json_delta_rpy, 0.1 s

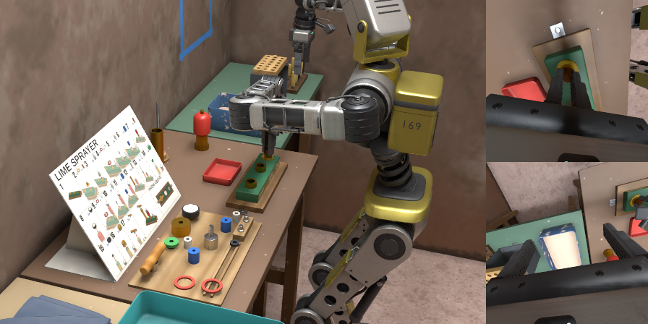R 312 -346 280, 0 0 -100, 0 100 0, 110. L 348 -116 78, 0 0 -100, -87 49 0, 13. Base. Camera -106 1689 1021, 25 -85 -47, -95 -30 4

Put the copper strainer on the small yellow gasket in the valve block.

{"left": {"grip": 0.26}}
